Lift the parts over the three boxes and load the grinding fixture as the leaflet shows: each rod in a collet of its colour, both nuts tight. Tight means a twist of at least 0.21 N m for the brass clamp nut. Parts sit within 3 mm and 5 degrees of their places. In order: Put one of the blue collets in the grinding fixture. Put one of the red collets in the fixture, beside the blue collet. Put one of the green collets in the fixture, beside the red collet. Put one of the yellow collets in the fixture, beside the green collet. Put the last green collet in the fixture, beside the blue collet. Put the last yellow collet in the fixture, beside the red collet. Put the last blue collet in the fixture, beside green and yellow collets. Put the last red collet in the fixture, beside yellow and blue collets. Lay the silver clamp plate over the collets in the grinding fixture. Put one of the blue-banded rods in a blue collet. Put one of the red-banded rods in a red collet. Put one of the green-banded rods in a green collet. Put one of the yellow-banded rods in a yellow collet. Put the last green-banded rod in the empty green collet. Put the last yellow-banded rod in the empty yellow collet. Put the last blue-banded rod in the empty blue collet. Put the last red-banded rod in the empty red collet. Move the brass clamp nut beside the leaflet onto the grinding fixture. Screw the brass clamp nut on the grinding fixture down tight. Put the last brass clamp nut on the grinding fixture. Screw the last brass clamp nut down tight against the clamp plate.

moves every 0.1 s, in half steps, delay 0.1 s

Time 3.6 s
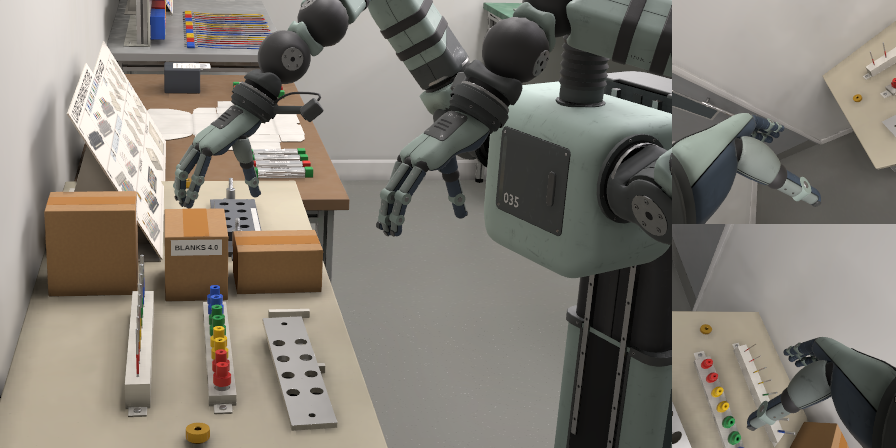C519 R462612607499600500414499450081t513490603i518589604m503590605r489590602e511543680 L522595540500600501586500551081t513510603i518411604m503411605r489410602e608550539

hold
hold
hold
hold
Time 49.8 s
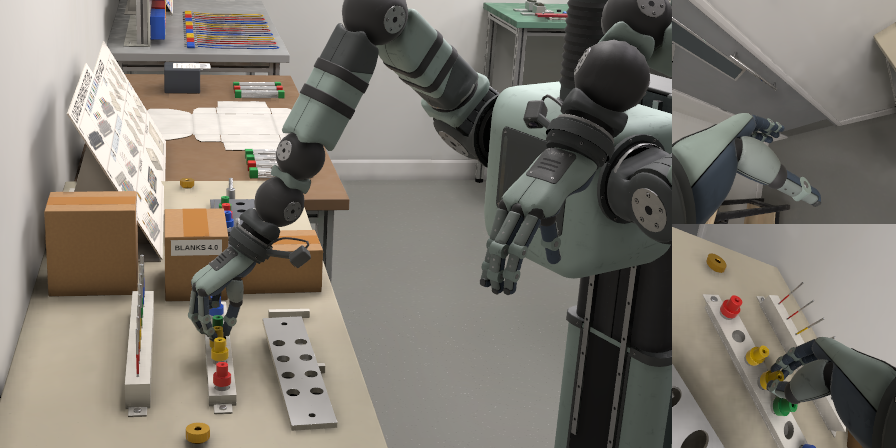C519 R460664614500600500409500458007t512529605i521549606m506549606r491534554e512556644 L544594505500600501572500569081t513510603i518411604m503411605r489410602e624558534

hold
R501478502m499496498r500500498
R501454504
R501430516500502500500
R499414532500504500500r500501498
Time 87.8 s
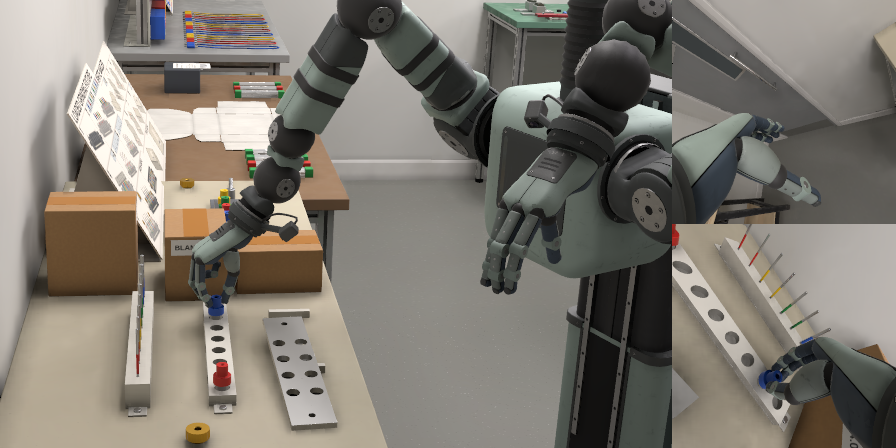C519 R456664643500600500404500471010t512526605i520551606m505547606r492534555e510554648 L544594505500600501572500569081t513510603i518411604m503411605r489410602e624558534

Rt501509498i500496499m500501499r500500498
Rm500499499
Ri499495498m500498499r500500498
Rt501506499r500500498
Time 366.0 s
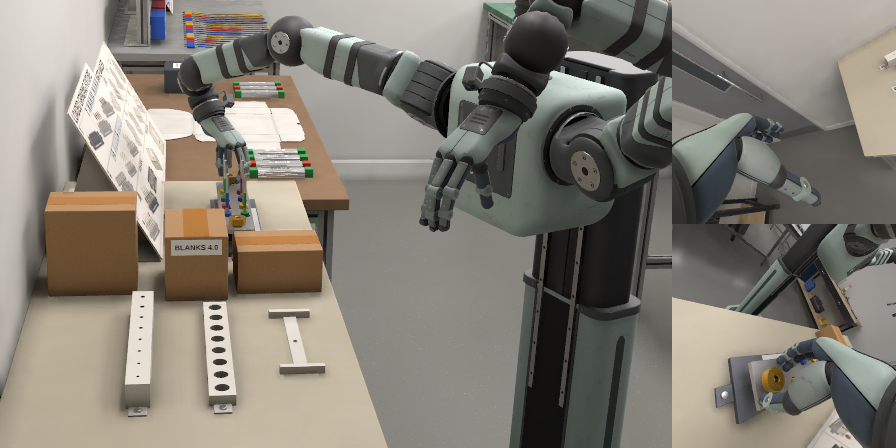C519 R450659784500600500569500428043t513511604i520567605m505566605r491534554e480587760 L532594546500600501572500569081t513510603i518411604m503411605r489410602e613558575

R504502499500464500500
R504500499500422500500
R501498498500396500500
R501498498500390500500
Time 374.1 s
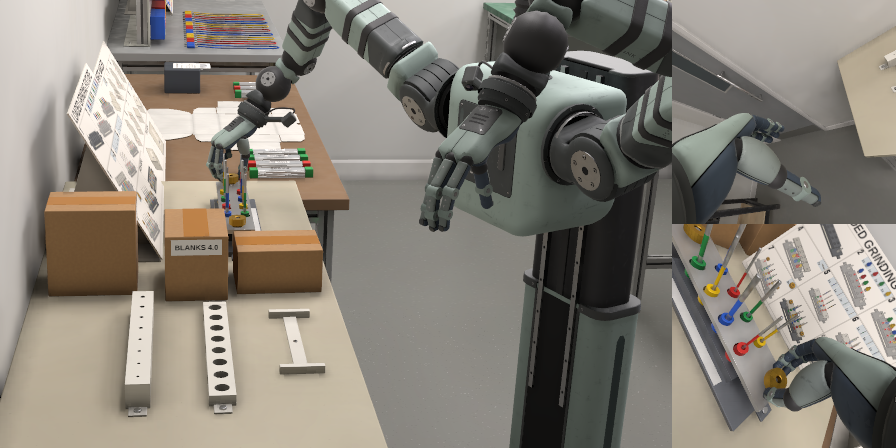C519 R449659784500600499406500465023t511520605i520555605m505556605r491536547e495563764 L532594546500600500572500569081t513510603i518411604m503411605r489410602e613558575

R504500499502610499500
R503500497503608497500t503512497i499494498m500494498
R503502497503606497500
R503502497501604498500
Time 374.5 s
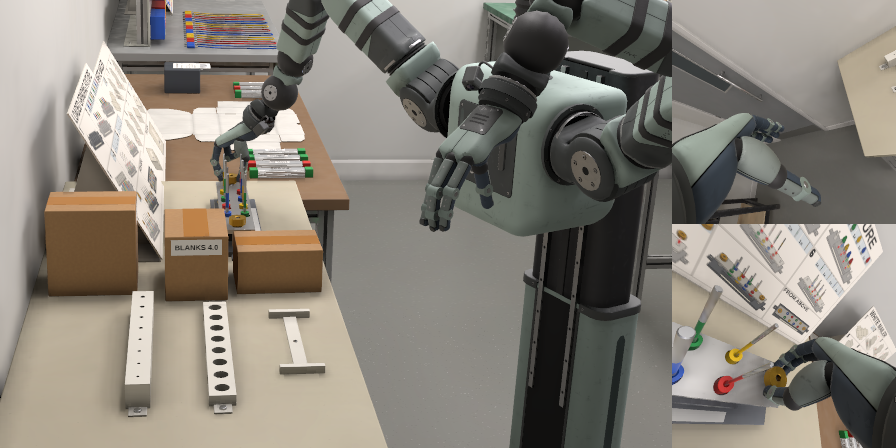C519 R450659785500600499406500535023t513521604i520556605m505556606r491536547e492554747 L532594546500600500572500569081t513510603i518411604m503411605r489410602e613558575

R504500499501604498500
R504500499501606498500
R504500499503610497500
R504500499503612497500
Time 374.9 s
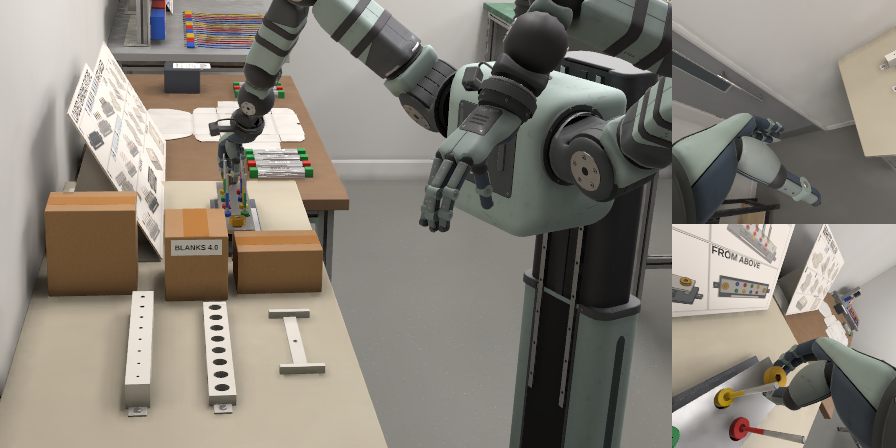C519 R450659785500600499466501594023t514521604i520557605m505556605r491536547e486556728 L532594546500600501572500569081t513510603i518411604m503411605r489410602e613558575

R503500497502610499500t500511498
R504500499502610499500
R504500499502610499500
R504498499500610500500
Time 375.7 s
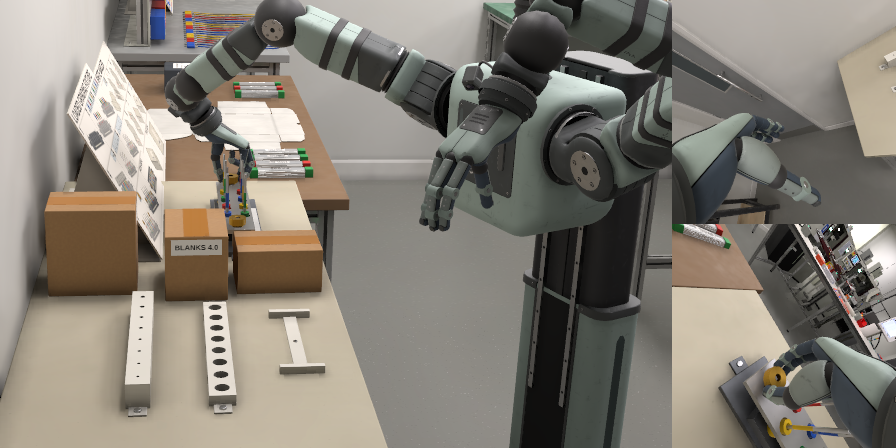C519 R450660784500600500596500527023t513520605i520556605m505556605r491536547e476575738 L532594546500600501572500569081t513510603i518411604m503411605r489410602e613558575

R503498497500610500500
R503498497500608500500e517542572
R503496497500608500500
R503496497500582500500
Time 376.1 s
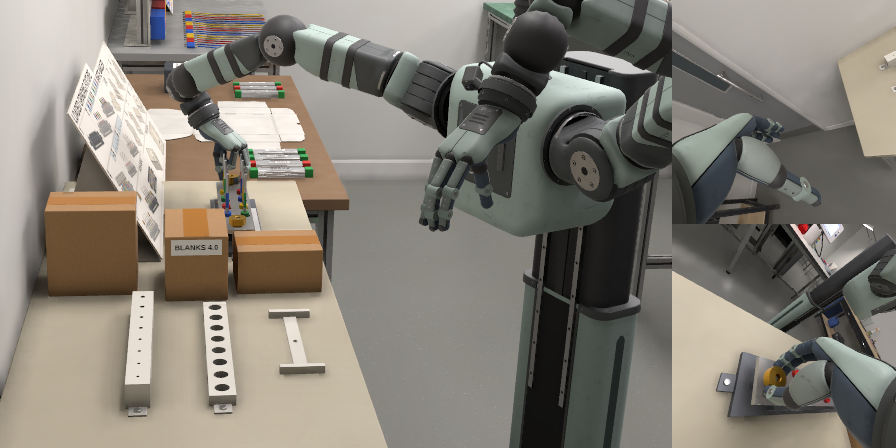C519 R450660784500600500586500450023t513520605i520556605m505556605r491536547e477586753 L532594546500600501572500569081t513510603i518411604m503411605r489410602e613558575

R503496497500538500500
R503496497500508500500
hold
Ri500495499
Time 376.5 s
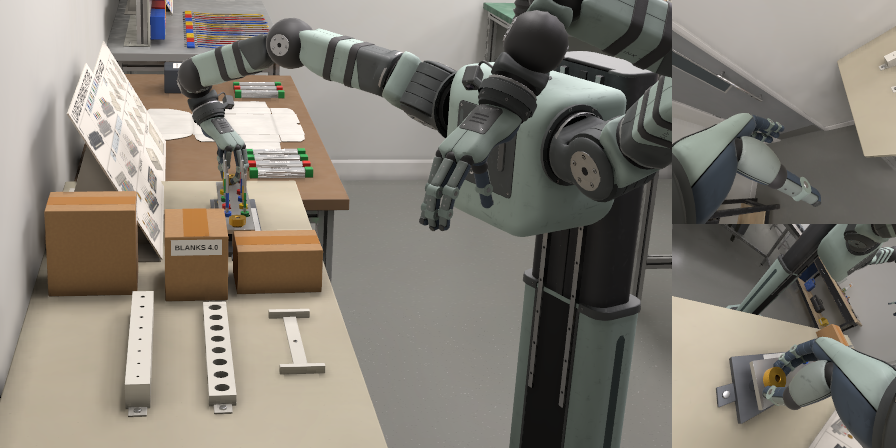C519 R450660784500600500569500428023t513520605i520556605m505556605r491536547e480588759 L532594546500600500572500569081t513510603i518411604m503411605r489410602e613558575

Rt500506499i500497500m500498499
Rt499500500i499500500m500501500
Rt500499500i499501500
Rm500501500
Rt500499500i500501500m500501500
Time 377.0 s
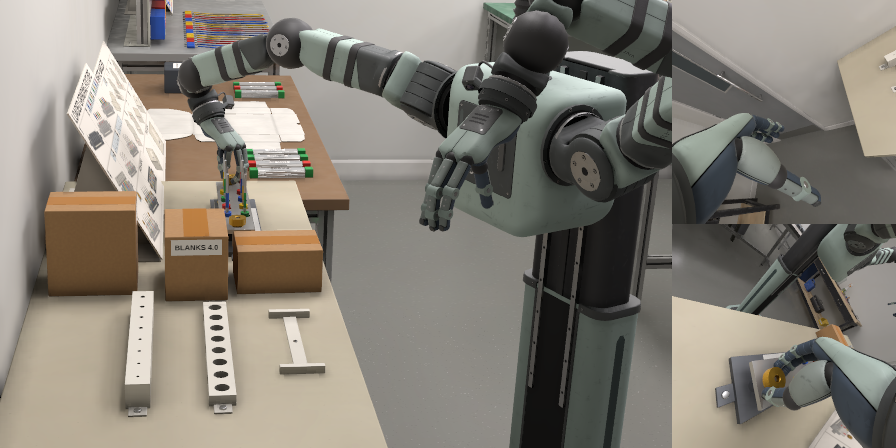C519 R450660784500600500569500428026t513518605i520557605m505557605r491536547e480588760 L532594546500600500572500569081t513510603i518411604m503411605r489410602e613558575

Ri500502500m500502500
Rt500496500i500505500m500506500r500500501
Rt500493499i500509500m500509500r500499504
Rt500494499i500507500r500497505
Rt500497500r500498506
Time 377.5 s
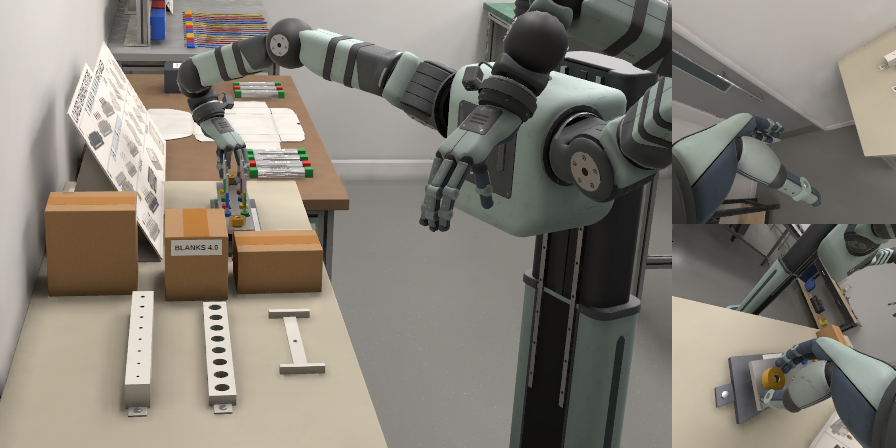C519 R450659784500600500570500428038t513513605i520564606m505564606r491536549e480588759 L532594546500600501572500569081t513510603i518411604m503411605r489410602e613558575

hold
Rt500501500r500500503
Rr500500502
hold
R502498499500472500500
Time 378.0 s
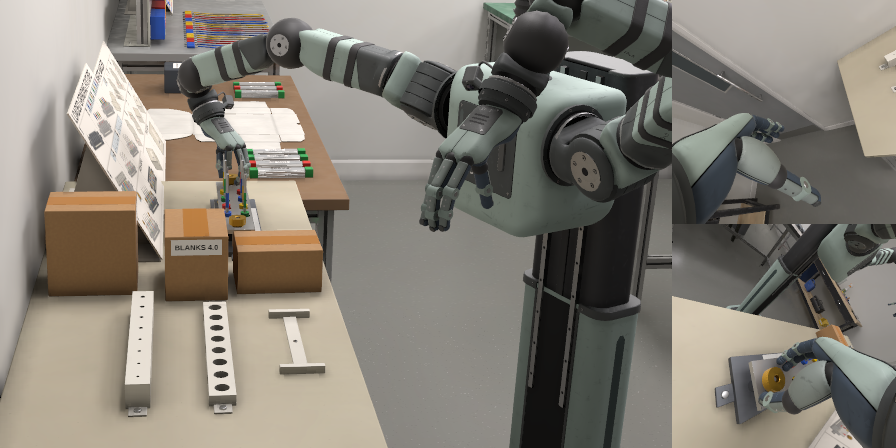C519 R450659784500600500570500428042t513512605i520566605m505566606r491534554e480588759 L532594546500600501572500569081t513510603i518411604m503411605r489410602e613558575

R504500499500428500500
R504498499500400500500
R504498499498392501500
R502498499498390501500
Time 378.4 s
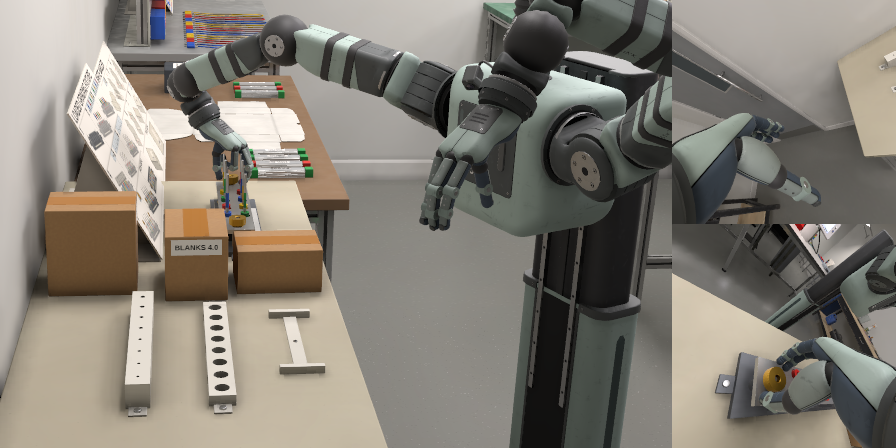C519 R450660784501600500594499465041t513512605i520566605m505567606r491534555e477585751 L532594546500600500572500569081t513510603i518411604m503411605r489410602e613558575

R504498501500390500500
R504496501501390502500
R502498501499392502500
R501498502498392501500
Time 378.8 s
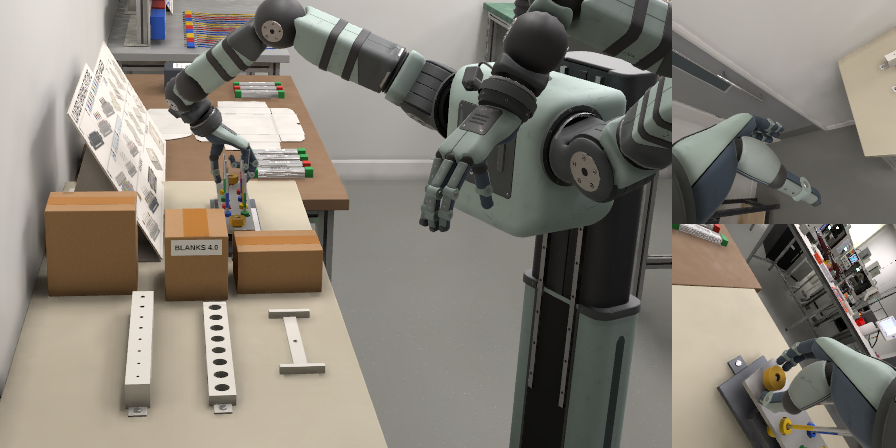C519 R450660784500600500589500545041t513512605i520566605m505567606r491534555e476573736 L532594546500600501572500569081t513510603i518411604m503411605r489410602e613558575

R502500501500392500500e519454443
R502500501501390502500
R500500500499390502500
R500498500498392501500
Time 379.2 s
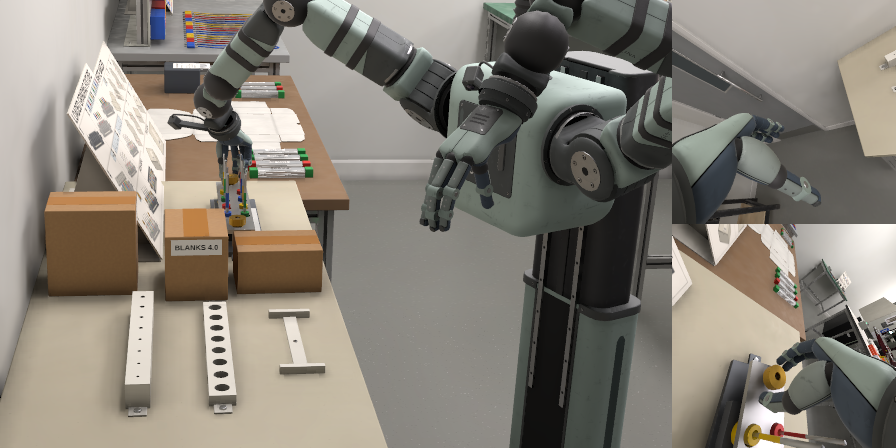C519 R450660784501600500539500592041t513512605i520566605m505567606r491534555e481563725 L532594546500600501572500569081t513510603i518411604m503411605r489410602e613558575

R501498502501392502500
R501500502499392502500
R501500502498394501500
R499500502499396502500
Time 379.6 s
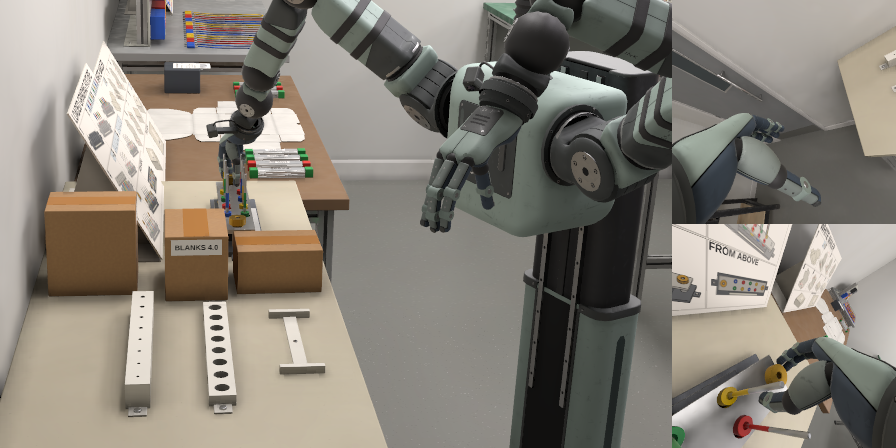C519 R450660784501600500451501587041t513512605i520566605m505567606r491534555e486556728 L533594546500600501572500569081t513510603i518411604m503411605r489410602e613558575

R499500502499398502500
R499498502499398502500
R501498502498394501500
R500500500498390501500
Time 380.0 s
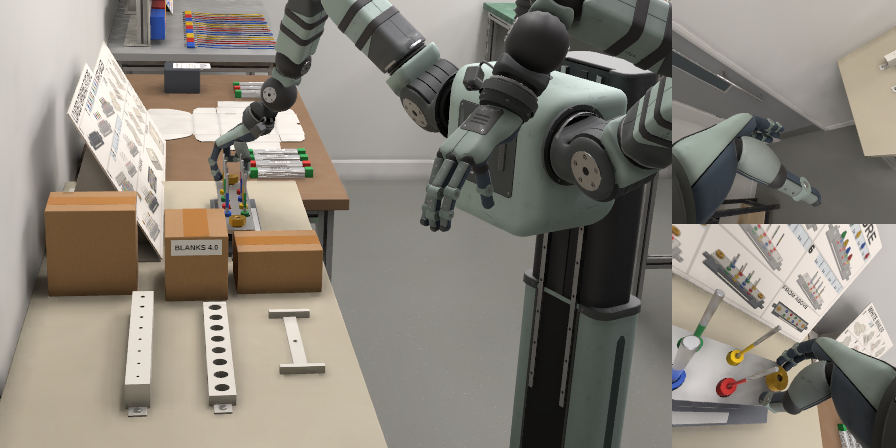C519 R450660784500600500408500539041t513512605i520566605m505567606r491534555e492554748 L533594546500600501572500569081t513510603i518411604m503411605r489410602e613558575

R502500499498388501500
R502500501498388501500
R502500501498390501500
R504500499498388501500
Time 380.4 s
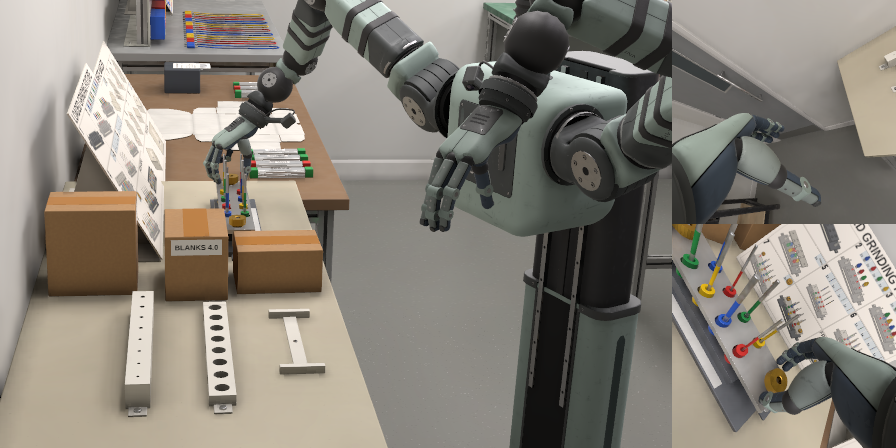C519 R449660784500600500412500452041t513512605i520566605m505567606r491534555e494564764 L532594546500600501572500569081t513510603i518411604m503411605r489410602e613558575

R503498497498388501500
R504498499500396500500
R505500503501406502500e518586547
R506500505502412501500e512568534
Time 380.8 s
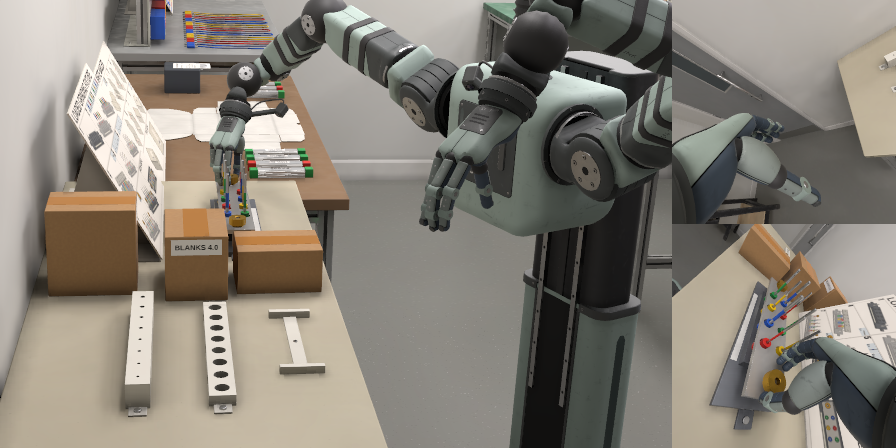C519 R449660783500600499475499403041t513512605i520566605m505567606r491534555e495582776 L532594546500600501572500569081t513510603i518411604m503411605r489410602e613558575

R505496503500410500500
R505494503499404498500
R504494501499396498500
R503494497500392500500
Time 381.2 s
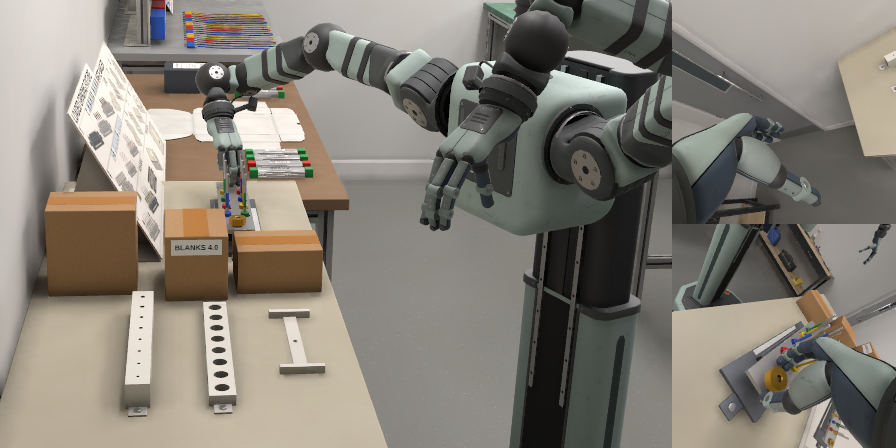C519 R450660784500600500533500406041t513512605i520566605m505567606r491534555e495594779 L532594546500600500572500569081t513510603i518411604m503411605r489410602e613558575

R503496495500418500500e460490455
R503498497500464500500
R504498499500492500500
hold
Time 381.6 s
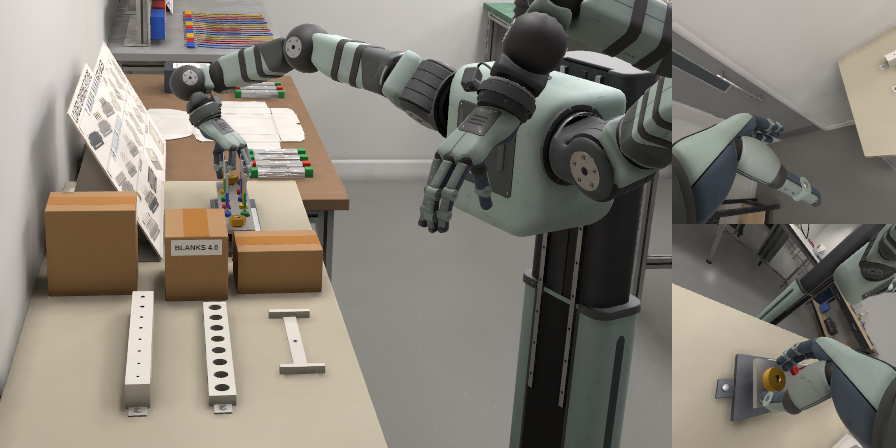C519 R450660784501600500584499446041t513512605i520566605m505567606r491534555e488593772 L532594546500600501572500569081t513510603i518411604m503411605r489410602e613558575

Rm500499500
R502498499t500504500i500496500m500496500
Rt500505500i500495500m500495500
Ri500495500m500495500
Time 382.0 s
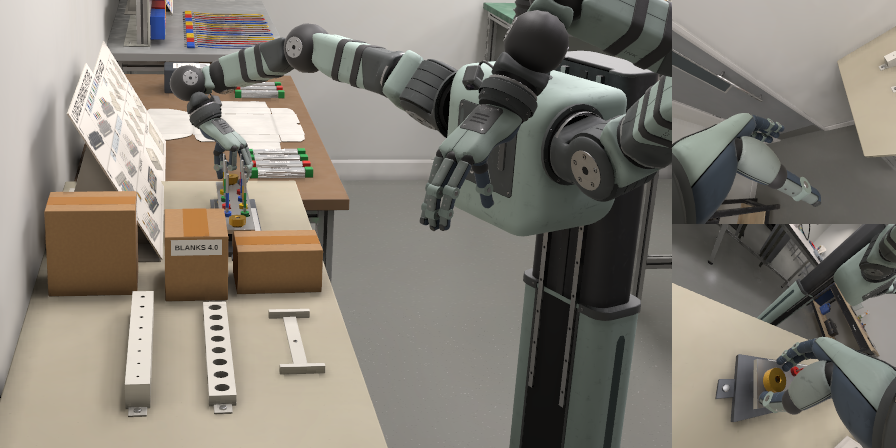C519 R450660784501600500584499446041t513512605i520566605m505566606r491534555e488593772 L532594546500600500572500569081t513510603i518411604m503411605r489410602e613558575

Rt500504500i500494500m500494500
Rt500504500i500494500m500494500
Rt500504500i500494500m500494500
R502498499t500499500i500494500m500494500
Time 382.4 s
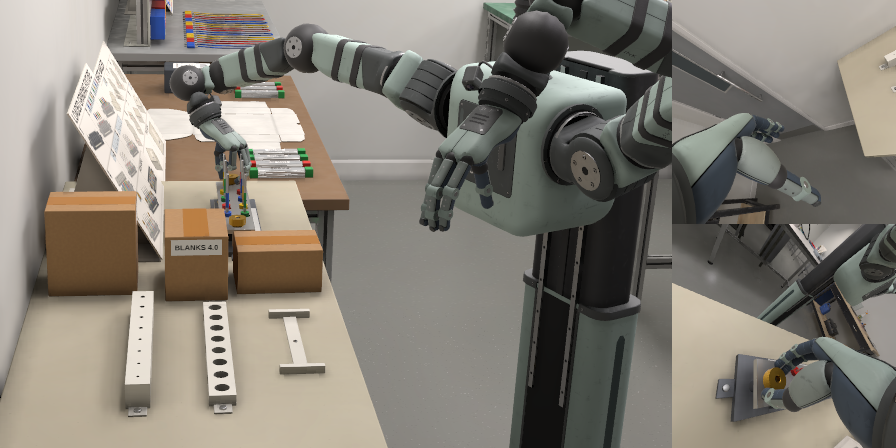C519 R450660784501600500584499446028t513517605i520558606m505558606r491534555e488593772 L532594546500600500572500569081t513510603i518411604m503411605r489410602e613558575

Ri500494500m500499500
Rt500505499i500498499m500498499
Rt500510498i499496498m500496498r500500498
Rt501514497i499495497m500494497
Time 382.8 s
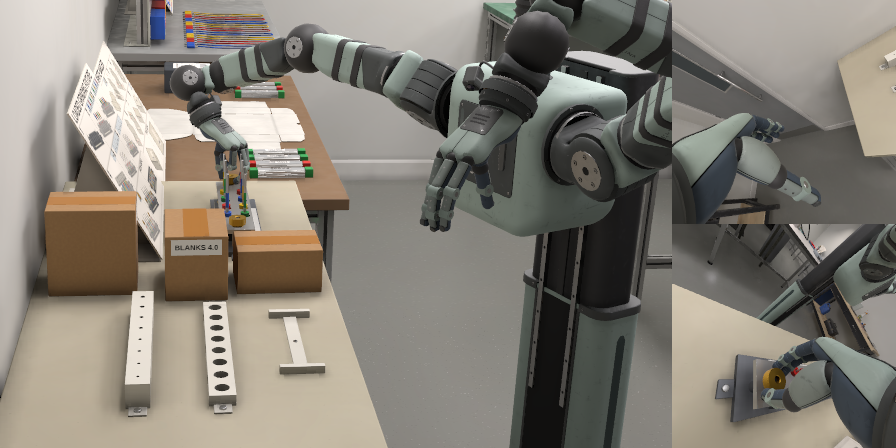C519 R450660784501600500584499446026t513517605i520555606m505556606r491534555e488593772 L533594546500600501572500569081t513510603i518411604m503411605r489410602e613558575

Ri499494498r500500497
Rt500511498
Rr500500498
Rr500500498
hold
Rr500500498
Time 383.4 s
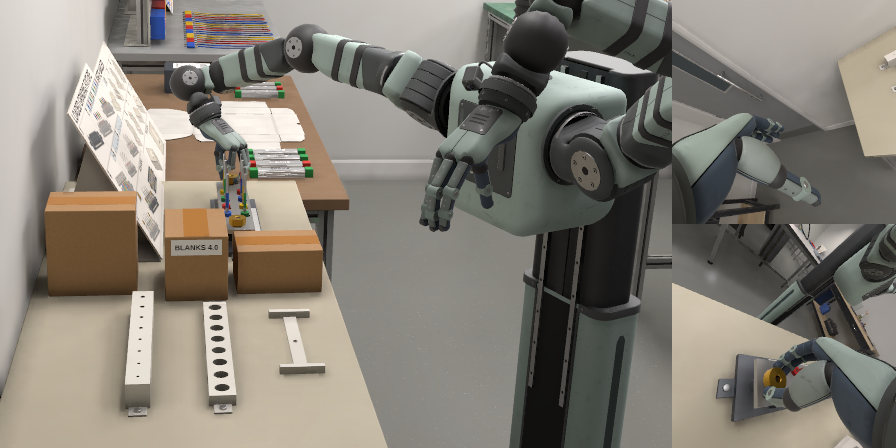C519 R450660784501600500584499446023t513519604i520555605m506556605r491534551e488593772 L532594546500600501572500569081t513510603i518411604m503411605r489410602e613558575

hold
Rr500501498
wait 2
R502498499501528502500r500501498
R502498499501572502500
R502498499500600500500
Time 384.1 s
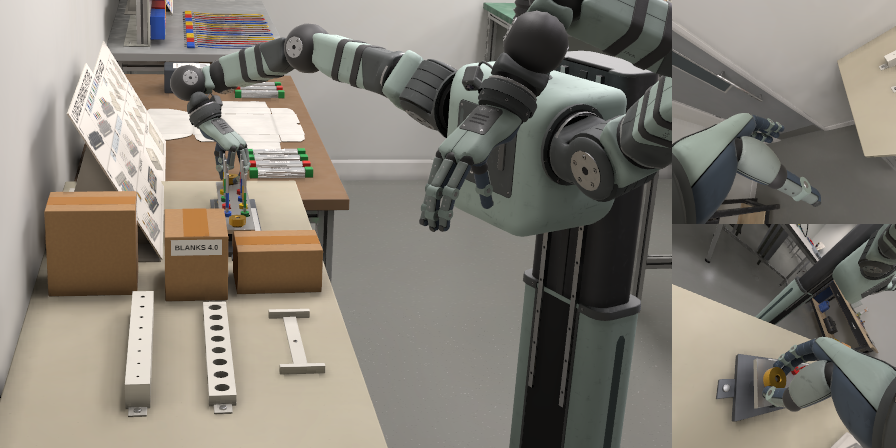C519 R450660784500600500580500440023t513520604i520555605m506556605r491535548e488593773 L532594546500600501572500569081t513510603i518411604m503411605r489410602e613558575

R502498499500606500500
R501500496500606500500e535462521
R501500496500606500500
R501498498500610500500
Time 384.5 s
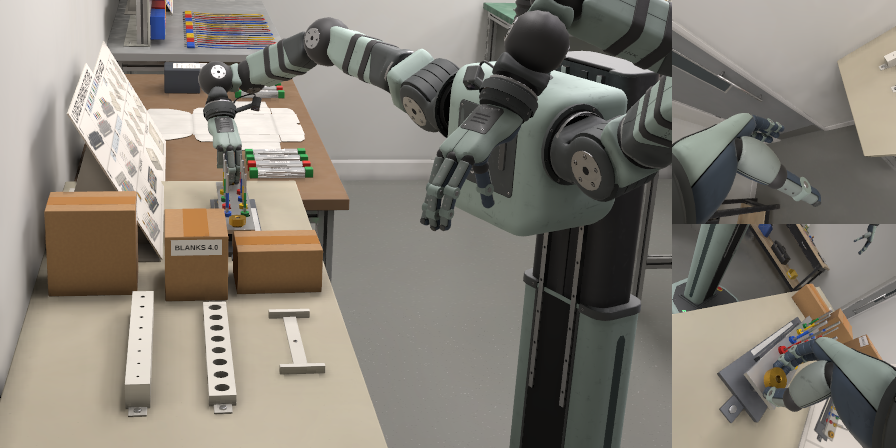C519 R450660784500600500517500401023t512519604i520555605m506556605r491536547e497589780 L533594547500600500572500569081t513510603i518411604m503411605r489410602e613558575

R501498498500612500500e486414452
R500498500501610502500t503512497i499496499e478424440
R500498500501610502500
R501498502502610501500
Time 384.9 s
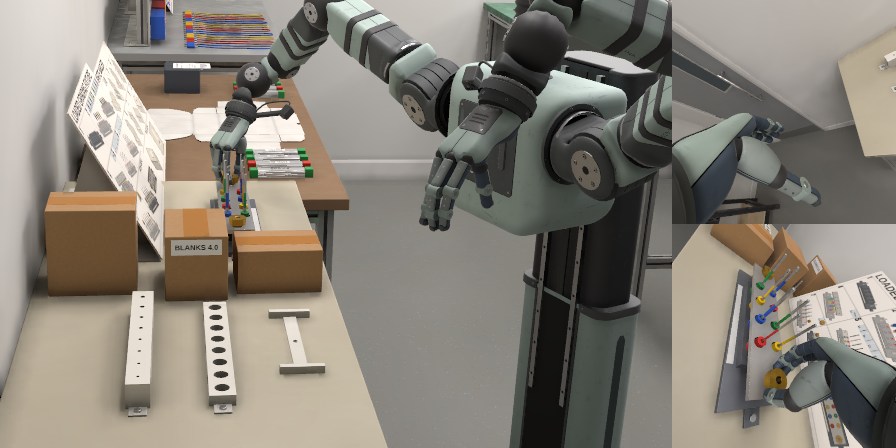C519 R450660784501600500448500415023t511519604i520554605m506555605r491536547e496571771 L532594546500600500572500569081t513510603i518411604m503411605r489410602e613558575

R502498501502610499500
R504500501502610499500e479454419
R504500499502608499500
R504500499502608499500
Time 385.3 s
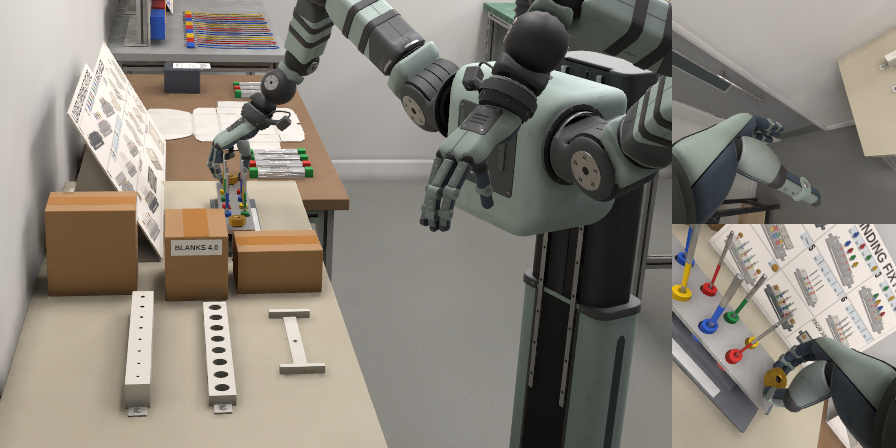C519 R449660784500600499401500490023t513520604i520555605m506556605r491536547e494559757 L532594546500600500572500569081t513510603i518411604m503411605r489410602e613558575

R504500499502606499500
R504500501502604499500
R504500501501604498500
R504500499501608498500e470524409
